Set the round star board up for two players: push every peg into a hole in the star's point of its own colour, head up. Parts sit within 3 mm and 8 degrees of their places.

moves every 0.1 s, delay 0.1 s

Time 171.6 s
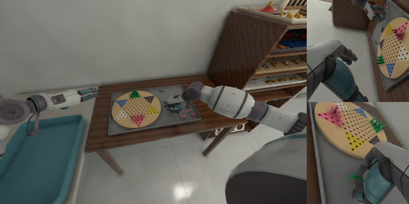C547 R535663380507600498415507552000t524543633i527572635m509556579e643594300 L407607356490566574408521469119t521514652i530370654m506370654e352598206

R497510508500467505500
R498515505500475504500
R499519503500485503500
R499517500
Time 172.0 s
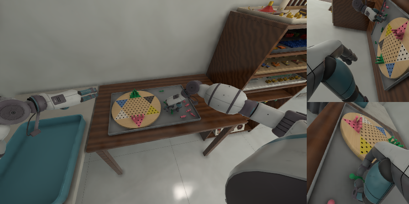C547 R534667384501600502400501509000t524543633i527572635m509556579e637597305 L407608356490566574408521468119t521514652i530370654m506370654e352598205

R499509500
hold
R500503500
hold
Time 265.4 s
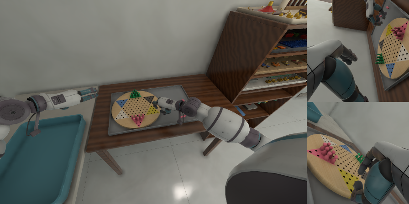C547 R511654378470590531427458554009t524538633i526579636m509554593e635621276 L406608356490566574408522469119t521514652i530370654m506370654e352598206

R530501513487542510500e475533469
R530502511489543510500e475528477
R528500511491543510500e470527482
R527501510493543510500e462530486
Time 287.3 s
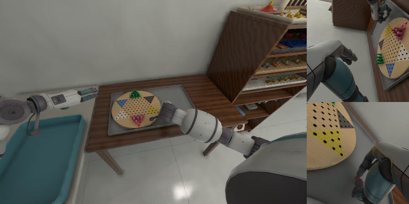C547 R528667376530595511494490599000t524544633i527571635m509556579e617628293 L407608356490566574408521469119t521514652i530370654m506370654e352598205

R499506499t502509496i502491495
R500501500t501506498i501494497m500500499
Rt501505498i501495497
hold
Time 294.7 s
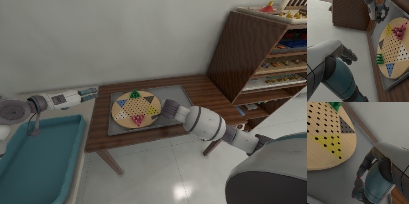C547 R526662376526596512486492599000t524544633i527571635m509556579e620625294 L406608356490566574408521469119t521514652i530370654m506370654e352598205

R500515500e501501498
R500507500t501507497i501493496e501499500
R500502500500500500500t501504498i501495497
hold
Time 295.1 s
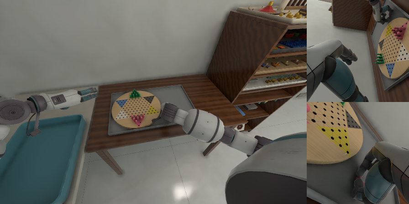C547 R527670376527596511485493599000t524544633i527571635m509556579e620626293 L407608356490566574408521469119t521514652i530370654m506370654e352598206

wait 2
R500500500t501503499i501496498
R500499500t500501500i500499500
R500498500t500499500i500501500
hold
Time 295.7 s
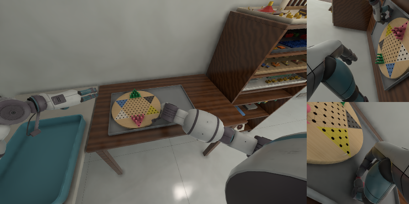C547 R527670376527596511485493599000t525543633i527571635m509556579e620626293 L406608356490566574408521469119t521514652i530370654m506370654e352598206

R501499500500497499500t500499500i500501500
R501500500499494498500t500498500i500503500m500499502
R500501500498490497500t500495500i499506500m500499507
R500502500497487496500i499506500m500498509
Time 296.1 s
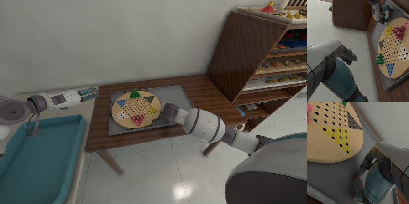C547 R527669376528595512480494598001t525542634i527572635m509555579e621625294 L407608356490566574408521469119t521514652i530370654m506370654e352598206

R500503501497488496500m500499509
R500504501498492497500i500502500m500500507
R500503500499496499500
R500503499m500501503
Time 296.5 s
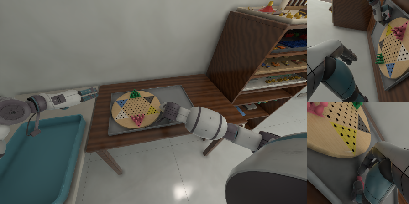C547 R527671376532594513465499594008t524538633i526578635m509553590e624621296 L406608356490566574408521469119t521514652i530370654m506370654e352598206

Ri500501501
hold
Ri500501501
hold
Rt500502500i500500501
R500503500t499505500i500496501
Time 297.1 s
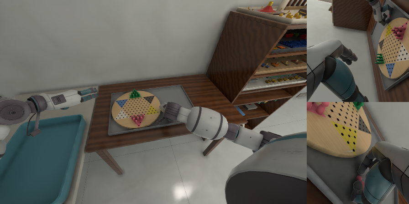C547 R527671376532594513464499593009t524537633i526578635m509554593e624620296 L406608356490566574408521469119t521514652i530370654m506370654e352598206

hold
Rt500504500i501496501
Rt500503500i500495501
Rt500503500
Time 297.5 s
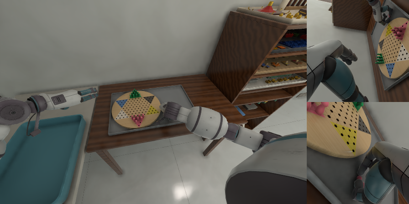C547 R527671377532594514464499593002t524543633i527575635m509554593e624620296 L407608356490566574408521469119t521514652i530370654m506370654e352598206

Rt500503500i500495501
Rt501501499i501499499
Rt501504497i501495497m500500497
Rt502508495i502492495m500499496
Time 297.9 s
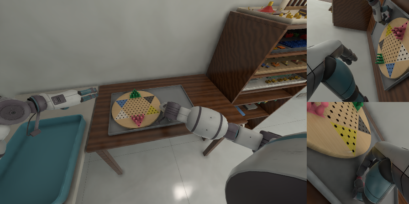C547 R527670377531594514464499593000t524544634i527572636m509554593e624620296 L407608356490566574408521469119t521514652i530370654m506370654e352598206

R501501499t501509495
R501493499t501509496i501491496m500500496
R500481499m500500496
R498463499501502501500t501505498i501494497m500500496
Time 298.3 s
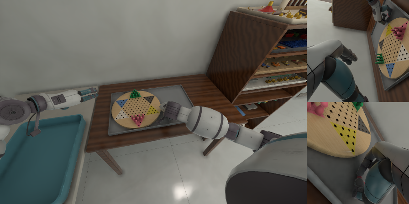C547 R527668376532594513464499593000t524545632i527572635m509554587e625620296 L407608356490566574408521469119t521514652i530370654m506370654e352598206

R495451497502505504500t501502499i501496498m500500496e500492510
R487452494506513513500t501503499m500500496
R478462490510521522500t501504499i501495498m500500496
R469480485512524527500t501506498i501494497m500500497
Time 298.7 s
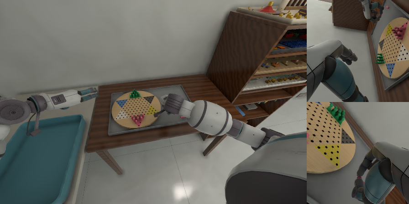C547 R523650374520597516477489597000t524544633i527572635m509554582e624619298 L406608356490566574408521469119t521514652i530370654m506370654e352598206

R464493484513524529500t501507497i501493497m500501497
R462501483513524531500t500508496i501492496e463550453
R462502483514523533500t501509496i502491495m500502499e460547446
R461502483514521534500e458543440
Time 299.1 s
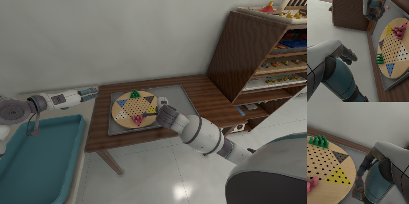C547 R508646369490595529515472595000t524545633i527572635m509555579e611637283 L406608356490566574408521469119t521514652i530370654m506370654e352598206

R460503483513519535500i502490495e456538437
R460504484513517536500e455531435
R462505484513515537500e455525435
R467506486512513538500e460518438
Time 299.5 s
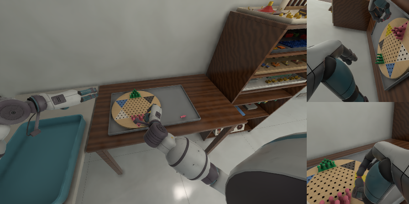C547 R488646363454569556558476578000t524545633i527572635m509556579e592653258 L406608356490566574408521469119t521514652i530370654m506370654e352598206

R473509488511511536500e466511446
R483510493509508527500e484504471
R491512496505504516500e501499495
R497510499502502508500t501507497i501492496e506499503
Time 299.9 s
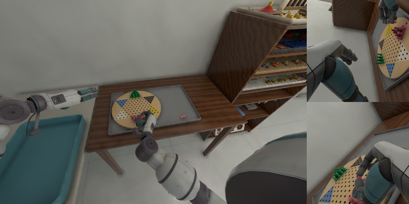C547 R478648360439536571575496566000t524545633i527571635m509556579e580658238 L407608356490566574408521469119t521514652i530370654m506370654e352598206

Rt501504498i501494497m500500499
Rt501503499i501495498
hold
hold
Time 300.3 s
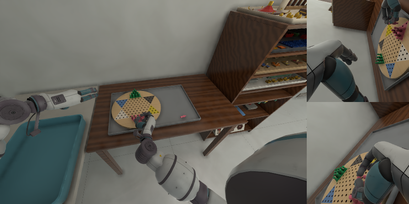C547 R477649359438532572575499566000t524544633i527571635m509556578e581658238 L407608356490566574408521469119t521514652i530370654m506370654e352598206

hold
R504498502499499495500
R510495504497499488500
R520493508494498477500e514496525
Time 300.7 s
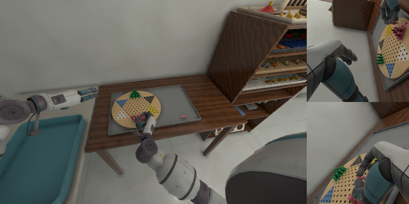C547 R479649360440537571575496566000t525544633i527571636m509556578e581658239 L407608356490566574408521469119t521514652i530370654m506370654e352598206

R529494512491497468500t500505498e520493537
R537496515488495463500m500500501e525488545
R541497517486493462500i501494497e527484550
R542497517484491463500t501507498i501493496e529480553
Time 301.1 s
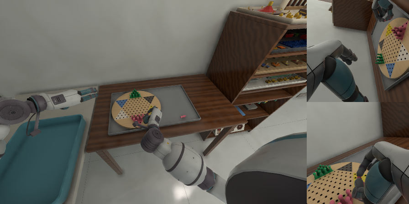C547 R493648365461570561563472572000t524544633i527571636m509556578e589655253 L406608356490566574408521469119t521514652i530370654m506370654e352598206

R542498517483489464500t501508497i501492495e529477554
R543497519482488465500i501491495e529472555
R543499519480486466500t501509496i502490494e528468553
R538506517479484468500e525467547
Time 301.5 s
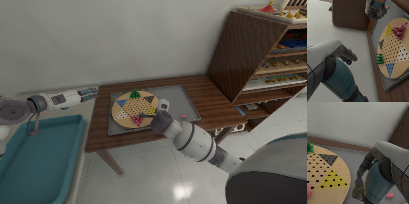C547 R513648371497593537533466588000t524544633i527571635m509556579e603645275 L407608356490566574408521469119t521514652i530370654m506370654e352598206

R532518514479484471500e520470538
R521534510484487479500e513482521
R511545505490492487500e506494505
R504541501495496494500e502501496
